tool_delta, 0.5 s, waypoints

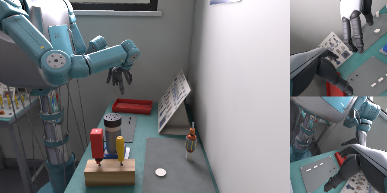R -122 335 928, -2 100 4, -42 -5 91, 96, tips 15 -12 123, 21 106 124, 4 106 125. L -138 352 1066, 0 100 0, -100 0 7, 96, tips 15 12 123, 21 -106 124, 4 -106 125. Base. Camera 619, 1 38 93, 100 -1 0

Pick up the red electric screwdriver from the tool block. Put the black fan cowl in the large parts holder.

R500496501499500500500 L504498500500500500500 B526411364
